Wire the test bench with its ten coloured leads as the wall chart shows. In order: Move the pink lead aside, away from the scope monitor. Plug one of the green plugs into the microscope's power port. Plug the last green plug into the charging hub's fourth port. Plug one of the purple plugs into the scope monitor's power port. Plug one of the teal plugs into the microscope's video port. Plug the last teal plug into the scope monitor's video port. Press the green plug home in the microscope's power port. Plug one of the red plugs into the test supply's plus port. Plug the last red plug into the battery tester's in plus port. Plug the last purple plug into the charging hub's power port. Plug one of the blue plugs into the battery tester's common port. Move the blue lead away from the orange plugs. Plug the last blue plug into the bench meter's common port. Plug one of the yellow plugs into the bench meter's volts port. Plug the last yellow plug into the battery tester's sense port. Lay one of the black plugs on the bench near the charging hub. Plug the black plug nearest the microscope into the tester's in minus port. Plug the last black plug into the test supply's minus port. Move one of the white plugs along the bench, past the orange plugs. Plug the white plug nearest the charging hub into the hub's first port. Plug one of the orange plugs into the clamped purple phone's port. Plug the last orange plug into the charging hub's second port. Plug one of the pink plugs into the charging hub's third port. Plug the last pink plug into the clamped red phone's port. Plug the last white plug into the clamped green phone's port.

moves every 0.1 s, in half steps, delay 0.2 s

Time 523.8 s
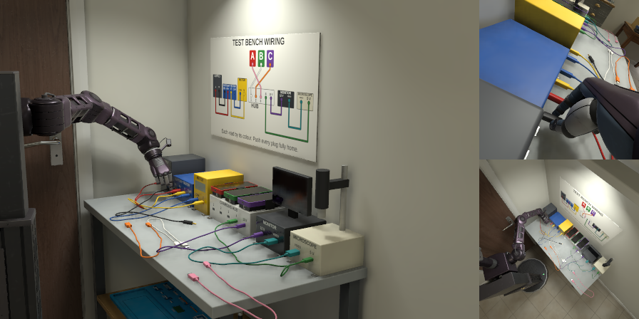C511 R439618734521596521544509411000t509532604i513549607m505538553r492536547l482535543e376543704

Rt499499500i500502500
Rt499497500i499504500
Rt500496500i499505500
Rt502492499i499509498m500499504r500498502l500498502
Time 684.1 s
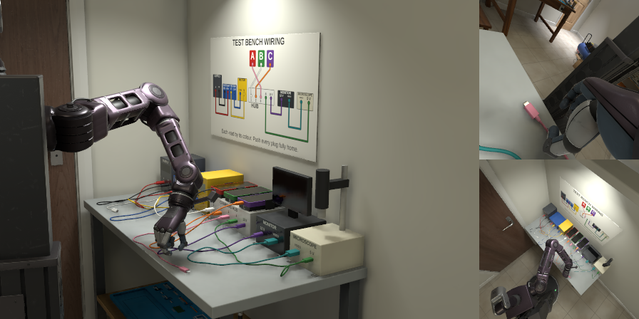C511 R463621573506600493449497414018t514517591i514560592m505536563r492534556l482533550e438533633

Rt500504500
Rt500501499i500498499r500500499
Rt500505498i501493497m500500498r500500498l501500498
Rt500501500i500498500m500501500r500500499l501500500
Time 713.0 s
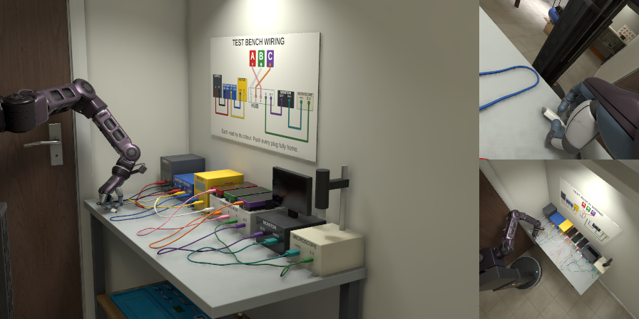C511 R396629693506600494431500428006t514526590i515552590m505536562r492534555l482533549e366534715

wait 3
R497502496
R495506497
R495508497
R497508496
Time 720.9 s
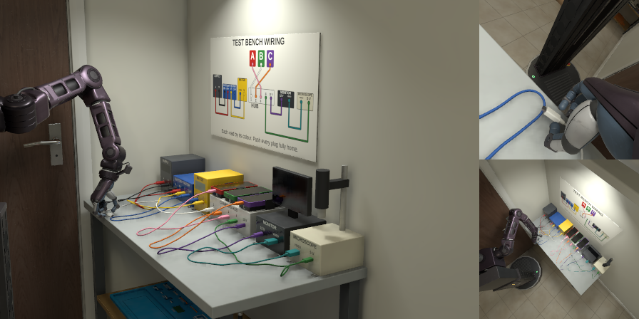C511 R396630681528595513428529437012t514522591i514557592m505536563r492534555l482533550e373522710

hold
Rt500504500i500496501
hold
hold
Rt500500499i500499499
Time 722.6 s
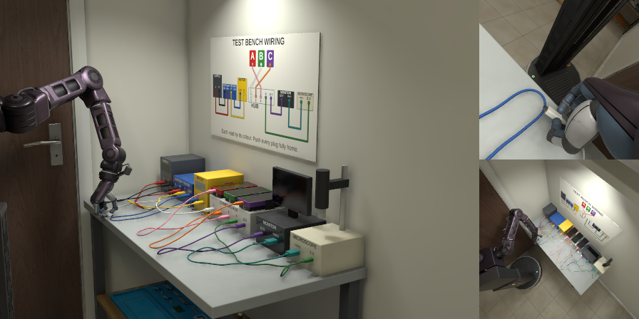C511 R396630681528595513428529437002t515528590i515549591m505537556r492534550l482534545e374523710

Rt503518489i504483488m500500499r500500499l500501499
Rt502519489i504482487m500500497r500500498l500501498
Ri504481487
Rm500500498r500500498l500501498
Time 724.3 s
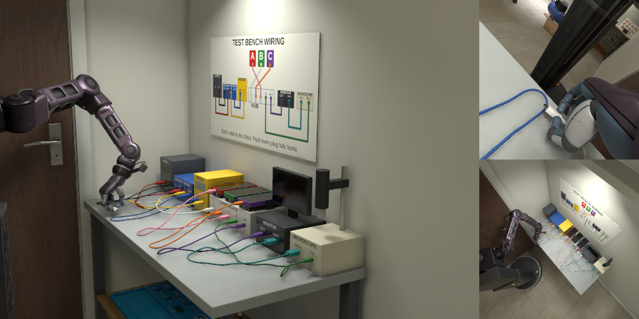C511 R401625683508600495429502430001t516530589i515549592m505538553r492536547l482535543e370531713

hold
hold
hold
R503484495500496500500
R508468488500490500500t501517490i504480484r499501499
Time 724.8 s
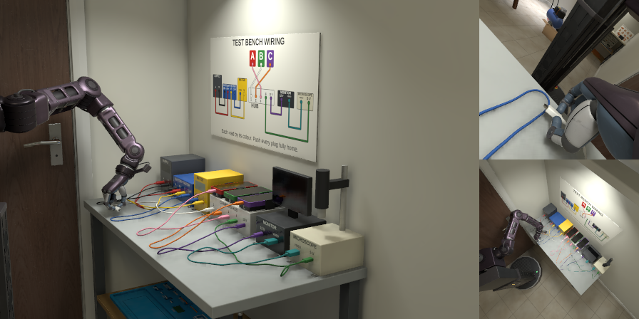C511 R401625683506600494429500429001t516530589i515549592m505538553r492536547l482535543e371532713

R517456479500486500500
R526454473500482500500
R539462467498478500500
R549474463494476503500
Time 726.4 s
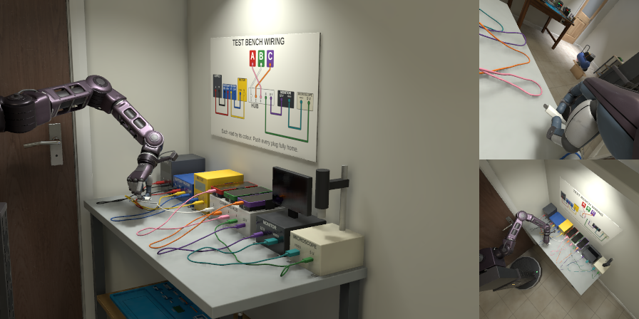C511 R428612663504599487464490407001t516530589i516549592m505538553r491537547l482535543e382530708

Rt501517491 B487489500
B475479500
B466471500
B464468500
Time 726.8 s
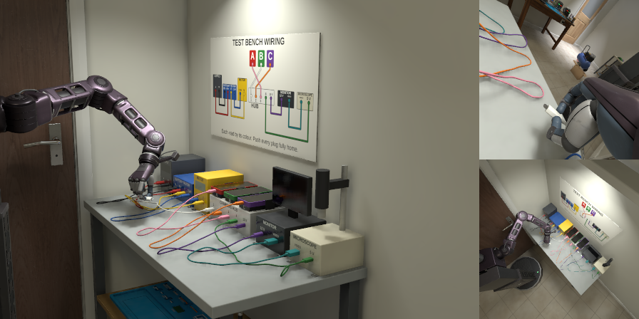C511 R431611662505599487464489407001t516530590i516549592m505538553r491537547l482535543e384530706

Ri504480483 B468472501
B479481501
B491492500
hold
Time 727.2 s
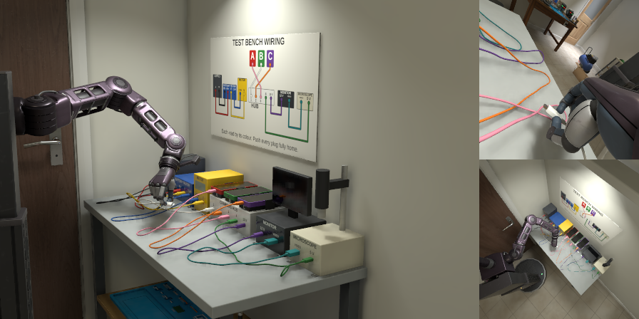C511 R448612650504599487464490407001t516529590i516549592m505538553r491537547l482535543e400530696

hold
hold
hold
hold
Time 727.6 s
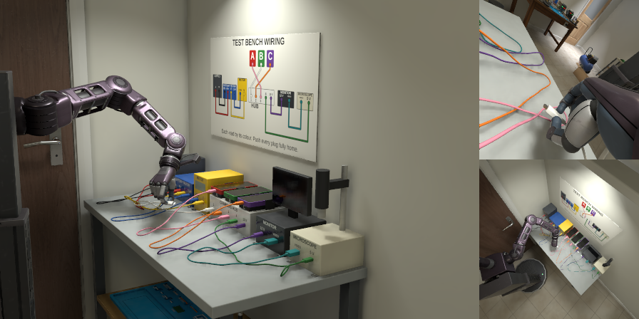C511 R448611650505599487464490407001t516529590i516549592m505538553r491537547l482535543e402530694

hold
hold
hold
hold
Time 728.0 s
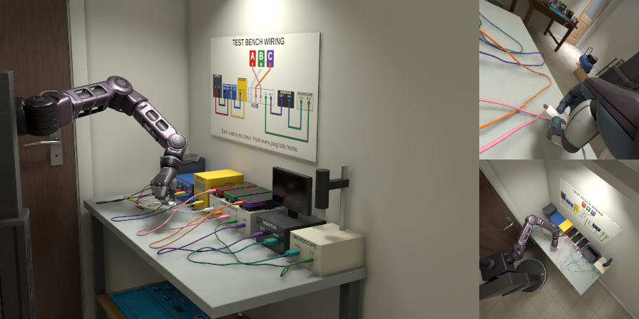C511 R448612650504599487464490407001t516529590i516549592m505538553r491537547l482535543e402530694

R509492494494486503500
R518486489487472506500t500517492i504480482
R524482488483464505500
R524482488483464505500
R524482486485464505500
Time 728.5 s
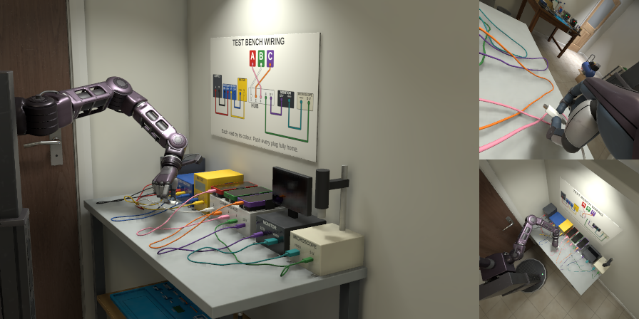C511 R450610649504599483474485405001t516529590i516549592m505538553r491537547l482535543e401531695

R524482486484464503500
R524482486482466501500
R522482486482464501500
R522482488482464499500
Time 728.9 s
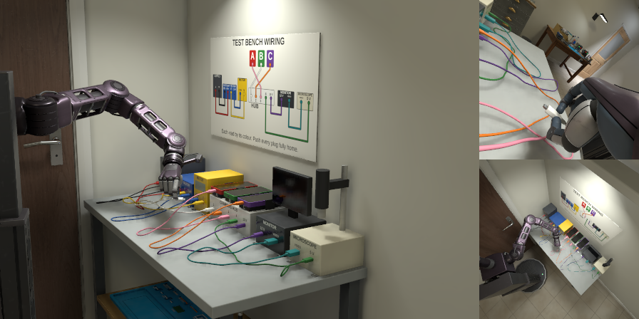C511 R455607646505597474496475403001t515529590i516549592m505538553r491537547l482535543e398534697

R522482486483464497500
R522482486483466497500
R522482486483466497500
R524484486483464495500
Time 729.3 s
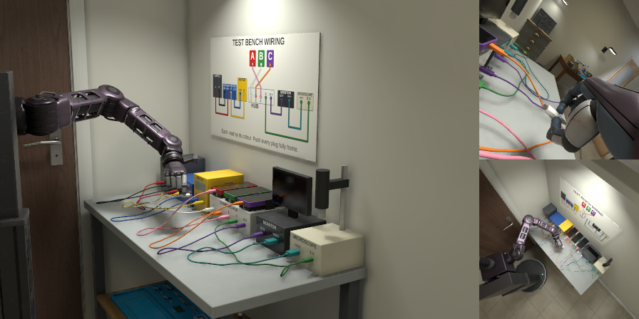C511 R461603643515592464523461411001t515529590i516549592m505538553r491537547l482535543e393538699

R527488489483464495500
R534504496487470494500
R541520503489478496500
R538528508
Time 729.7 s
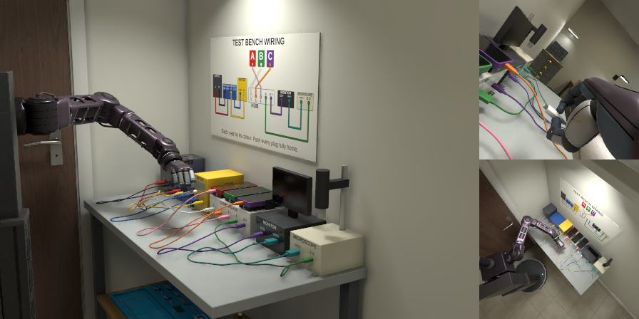C511 R467600641527587458543450425001t515529590i516549592m505538553r491537547l482535543e389544701

R528524509498496498500
R513514506
hold
hold
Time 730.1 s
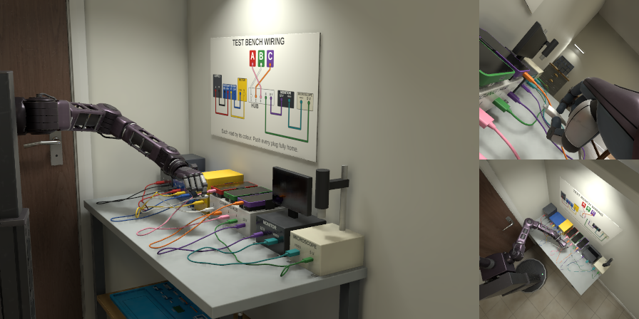C511 R475605642533584456549446432001t515529590i516549592m505538553r491537547l482535543e391553699

hold
hold
R515500508502500500500
R532502519504502501500
R538504522506502501500
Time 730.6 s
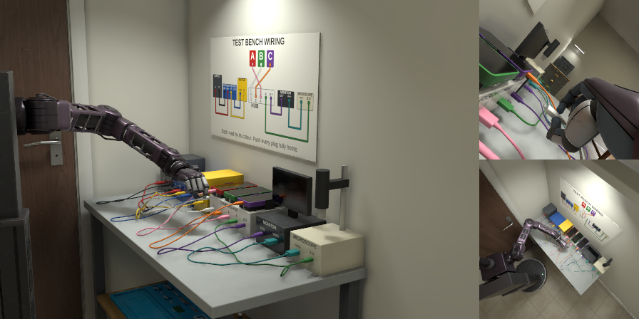C511 R476605642533584457549446432001t515529590i516549592m505538553r491537547l482535543e391553699

R536502522
R532500519504500501500
R525500514
R518500511
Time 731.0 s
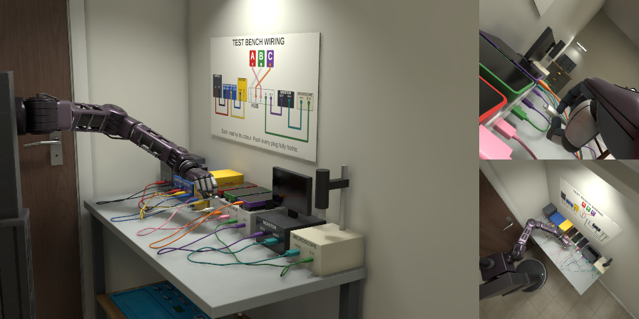C511 R482606646532585459548448430001t515529590i516549592m505538553r491537547l482535543e397553697

R513498508i504480481
R507498503
hold
hold
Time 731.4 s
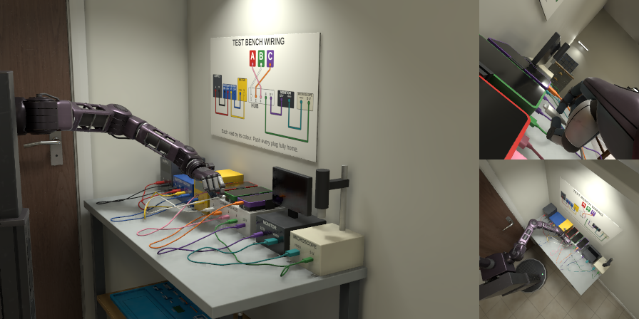C511 R487607650531586460549449429001t515529590i516549592m505538553r491537547l482535543e401552695

hold
R500498502
R502500502502498498500
R504500501
R502500502502500498500
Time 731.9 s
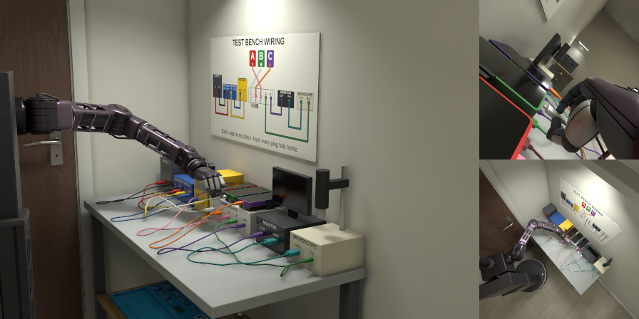C511 R488607650531586460549449429001t515529590i516549592m505538553r491537547l482535543e401552695

R503498504502502498500
R505498503502504498500
hold
hold
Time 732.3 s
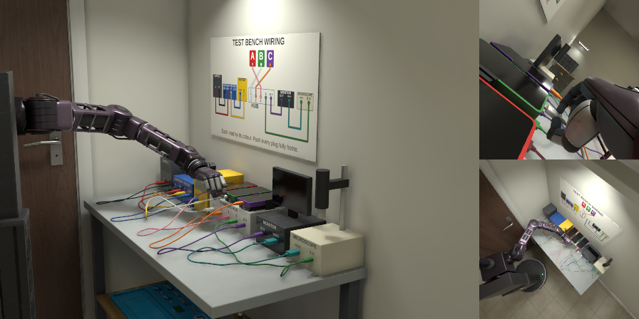C511 R489607651533586461548449428001t515529590i516549592m505538553r491537547l482535543e401553695

hold
R503500504506504501500
R503500506512508502500
R505500503512508502500
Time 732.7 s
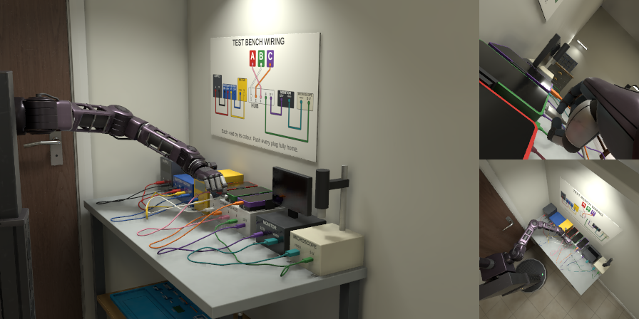C511 R489607651533586461547449428001t514529590i516549592m505538553r491537547l482535543e402553694

R505498503508506501500
R503498504499504496500t503516493i505480481
R501500506493502493500
R501500506486500490500
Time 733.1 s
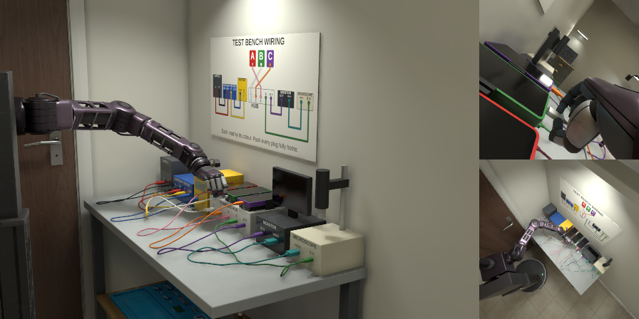C511 R489607651530589465543455422001t512529590i516549592m505538553r491537547l482535543e405550693

R501500504484500490500
R501500504488500492500
R503500504493500495500
R503500504502500500500
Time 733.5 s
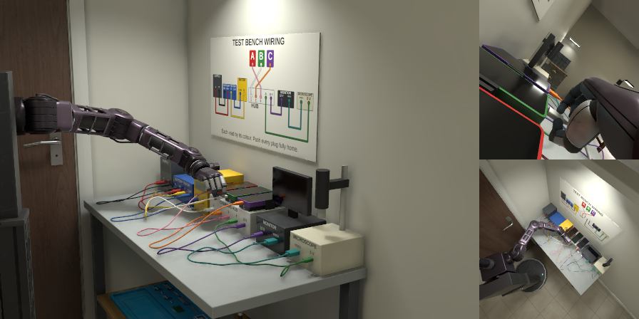C511 R490607651535583457539445426001t512529590i515549592m505538553r491537547l482535543e403556693

R505500503509502505500
R505500503511504504500
R505500505508504501500
hold
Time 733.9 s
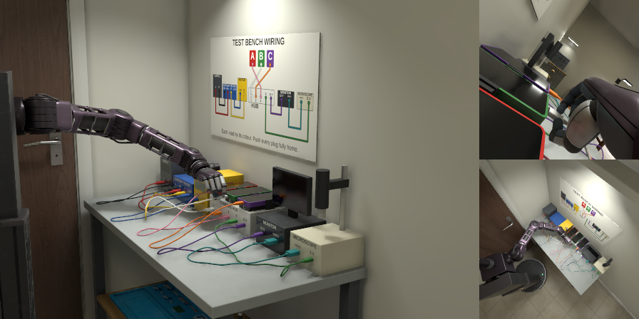C511 R490607651534584457538446425001t512529590i515549592m505538553r491537547l482535543e403556693

hold
R505498503507498505500t505516493
R505496503513498508500
R505496503518500509500
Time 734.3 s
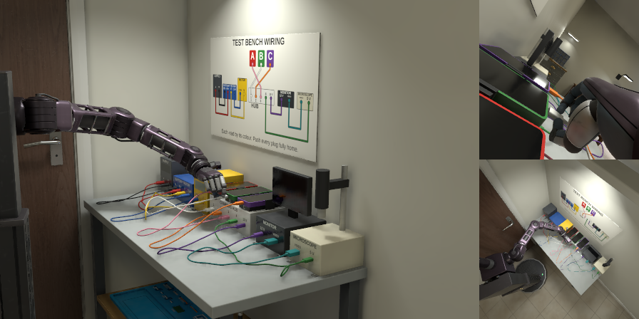C511 R490607651533585459536449422001t512529590i515549592m505538553r491537547l482535543e404555693

R504498501518500509500
R504498501516500510500
R505498503513500506500
hold
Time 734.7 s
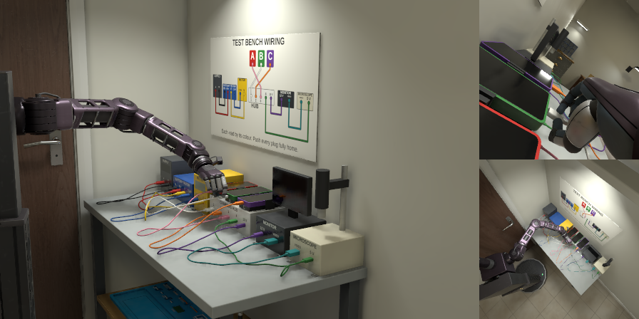C511 R490607651527591469539460417001t513529590i515549592m505538553r491537547l482535543e407547692

R505498505500500498500t505517492
R505498505495502497500
R505500505495502495500
hold
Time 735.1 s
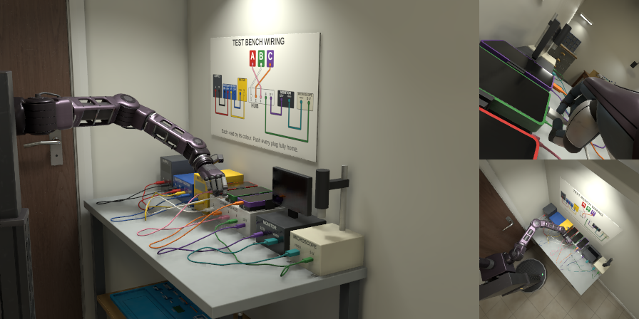C511 R490607652525593473540464415001t513529591i515548592m505538553r491537547l482535543e408544691

hold
hold
hold
hold
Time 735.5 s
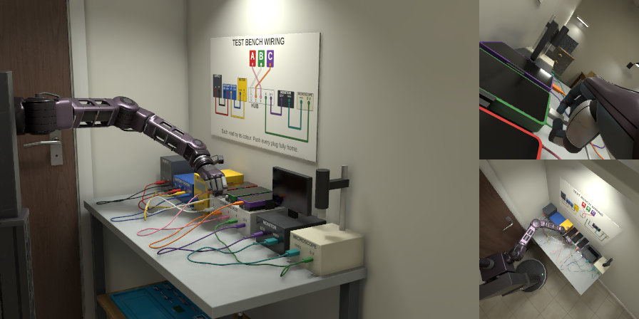C511 R490607652527592471538462416001t512529590i515548591m505538553r491537547l481535543e408546691

hold
hold
Rt506518491i505481482
hold
hold
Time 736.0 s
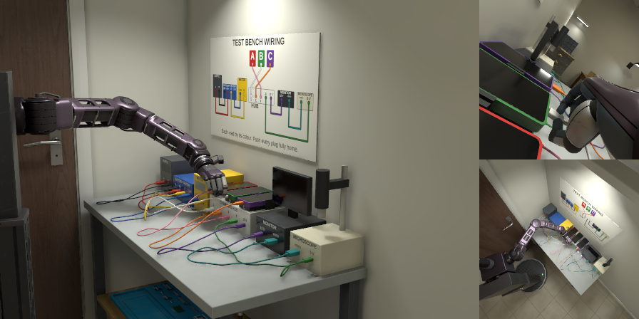C511 R490607652527592471538462416001t513529591i515548591m505538553r491537547l482535543e408546691

R504498501502498502500t507520490i506480481
R504498501505498503500t507522488i506479479
R506498499505500503500
R508498499505500503500
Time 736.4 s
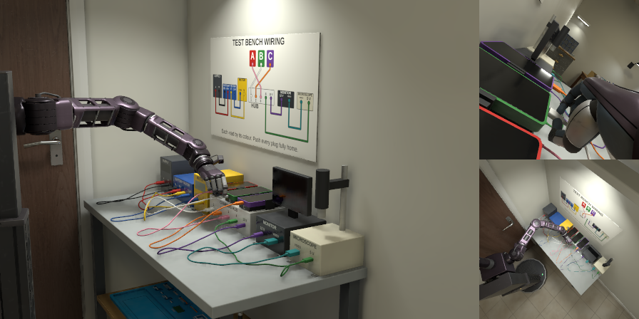C511 R490607652526592471539463416001t513529591i515548591m505538553r491537547l482535543e408546691

R506498501504500501500t507522487
R507498503
R509498503
R510498500
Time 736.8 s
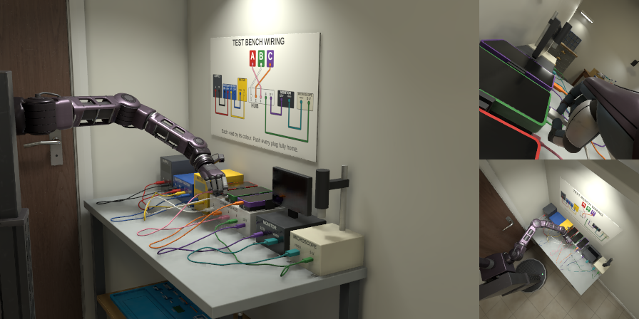C511 R490607652524594474539466414001t513529591i515548591m505538553r491537547l482535543e409544690

R509498503
R509498505
hold
R511498502
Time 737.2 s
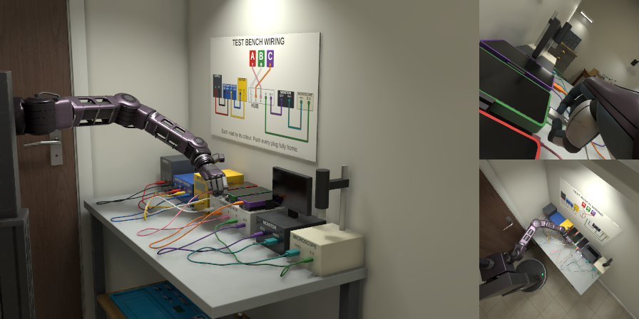C511 R490607652524594474539466414002t513529591i515548591m505538553r491537547l481535543e410544690

R511498504
R511498506
Rt505524483i505480484
R513500504
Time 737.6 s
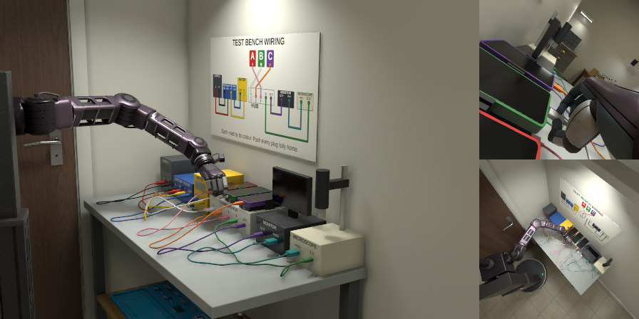C511 R490607652524594474539466414002t513528591i515548591m505538553r491537547l482535543e410544690

R511500504
R509498505t507522484i505479482
hold
R509498503
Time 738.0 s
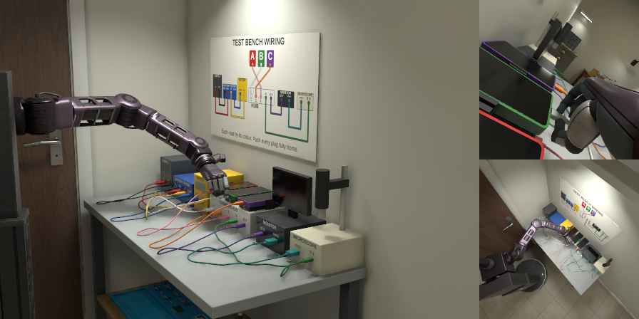C511 R491607652524594474539466414001t510530590i515549592m505538553r491537547l482535543e410544690

R509498505
hold
R507498507
hold
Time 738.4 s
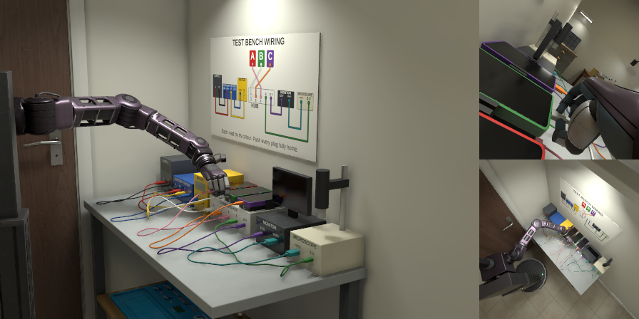C511 R491607652524593474539466414000t509530589i516549592m505538553r491537547l482535543e410544690

Rt510521485
hold
hold
hold
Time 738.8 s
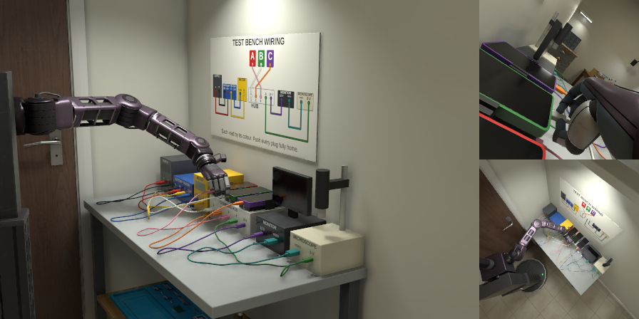C511 R491607652524593474539466414000t509531589i516548592m505538553r491537547l482535543e410544690

hold
hold
R503498508
R501498508502498502500
R501498508504498501500
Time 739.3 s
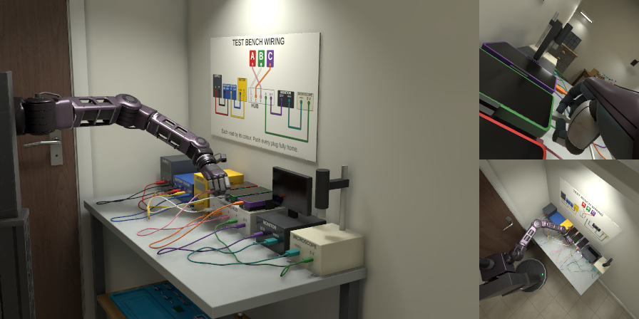C511 R492607652524593474539466414000t509531589i516549592m505538553r491537547l482535543e410544690

R501498508t510521486i505478481
hold
R503498508
hold
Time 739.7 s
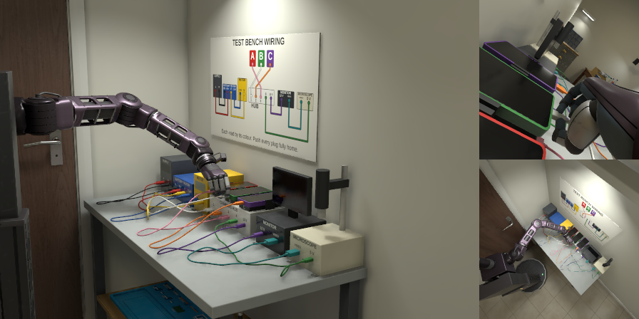C511 R491607652524594476539468414000t510531589i516549592m505538553r491537547l482535543e410543690

hold
R504498510
R505498507
Rt511521486i506478480
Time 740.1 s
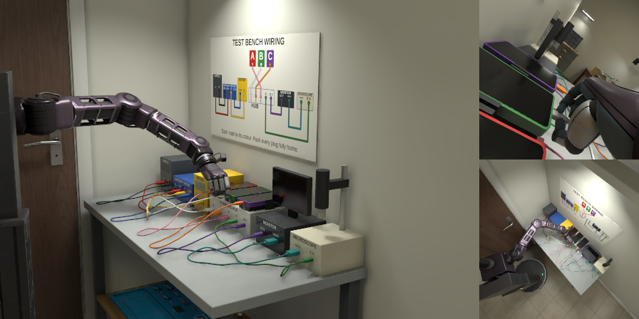C511 R491607652524594476539468414000t510531589i516549592m505538553r491537547l482535543e410543690

hold
R506498509
hold
R507498507
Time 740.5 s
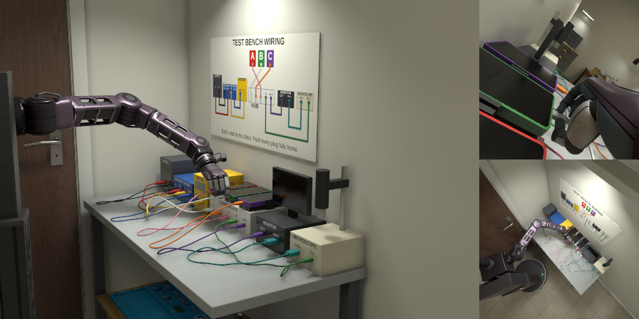C511 R491607653524594476539468414000t510531589i515549592m505538553r491537547l482535543e411543689

hold
R508496509
hold
hold
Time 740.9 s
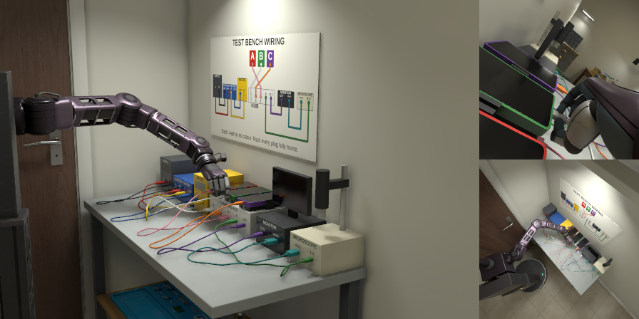C511 R491607653524594476539468414000t511530589i515549592m505538553r491537547l482535543e411543689

hold
R503498504498490502500
R500498500495482505500t508517491i505482486
R498498500496486503500t502506498i501493496
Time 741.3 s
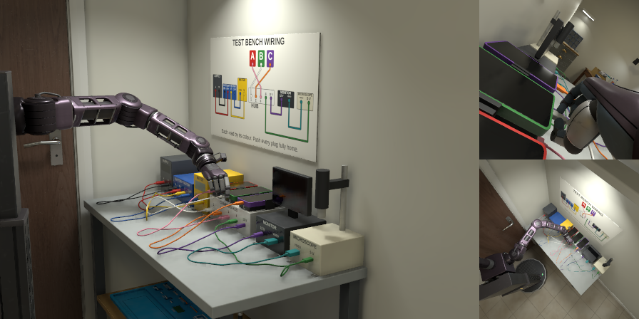C511 R492607652524594476540468414001t511530590i515549592m505538553r491537547l482535543e411543689

Rt499499500i500501500
Rt499497500i500503500
Rt499495500i499505500
Rt501493500i499508499m500499504r500498502l500499503
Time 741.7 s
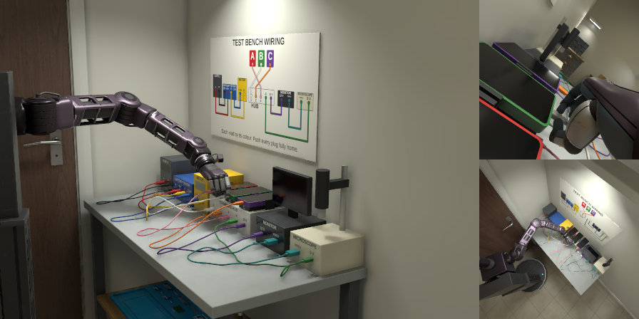C511 R491607652524594476547467418003t512528590i515550592m505538553r491537547l482535543e409542691

R498498498t502495500i499506499m500499506r500499503
Ri500502500m500499506r500498505l500499503
Rt502500500m500500505r500499503
Rt501500501i500499500r501498503l501498503
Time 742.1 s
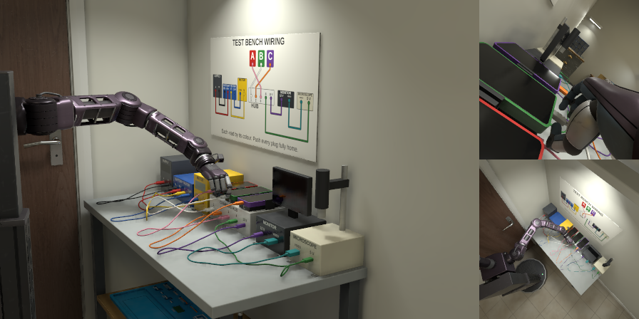C511 R492607653524594476547467418012t513522590i514557591m505537558r491535549l481534546e409542691

R498496498m500500502r500499503l501499503
R494486499r500500502
R487474496r500500502
R472466489507500505500
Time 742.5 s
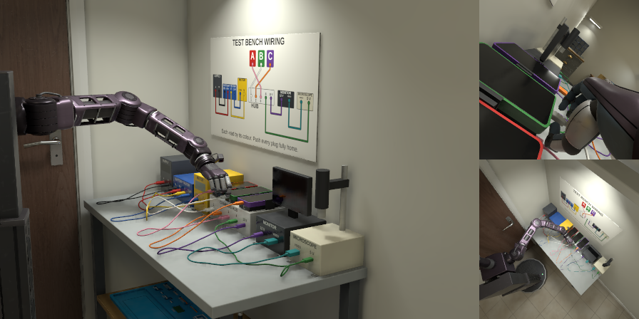C511 R492606652524594476547467418012t514522591i514556592m505536562r492533554l482533549e409542691

R458466477516498510500r500500501
R445470465525498514500
R438476456529498515500
R433478452529500517500
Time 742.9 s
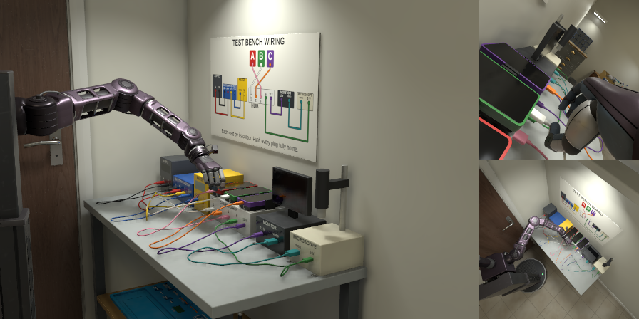C511 R485600650520597483549475417011t514522591i514556592m505536562r492533555l482533550e407532691

R436482456527500516500
R459490472518500511500
hold
hold
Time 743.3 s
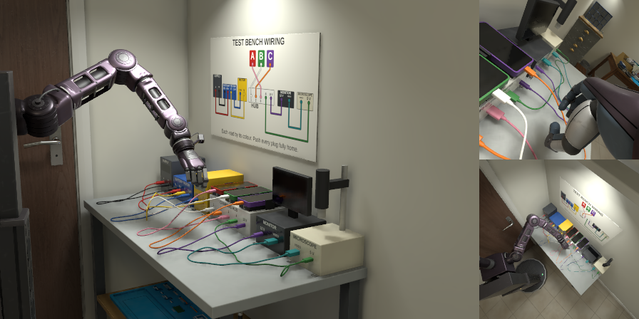C511 R472596641509600503551498414011t514522591i514556592m505536562r492533555l482533550e410510681

hold
hold
hold
R480474489t499494500i499506500
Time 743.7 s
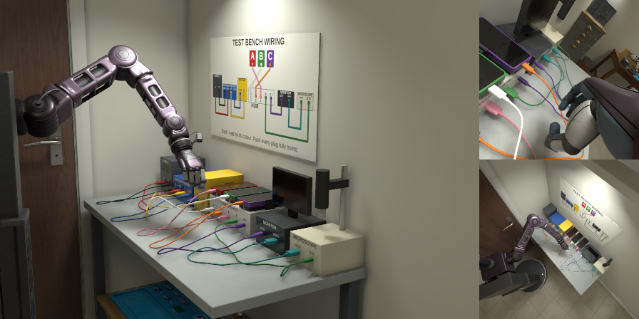C511 R472597641507600504551500414011t514522591i514556592m505536562r492533555l482533550e411506678

R462450480t499485504i498517505
R449434472t499483507i499517507
R444428467t499487505i499512505
R444426467
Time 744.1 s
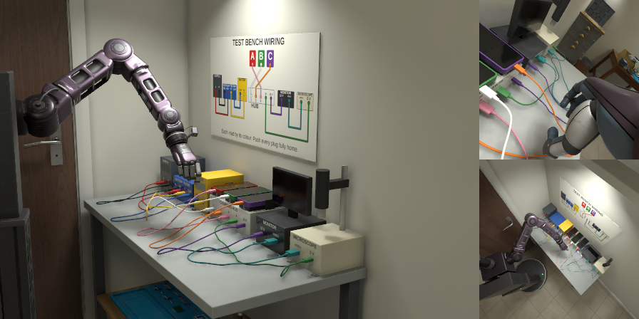C511 R468592639508600504551500414021t513516592i513563593m505536562r492533555l482533550e407502678

R444426467
R444426467
R446428469
R449434472
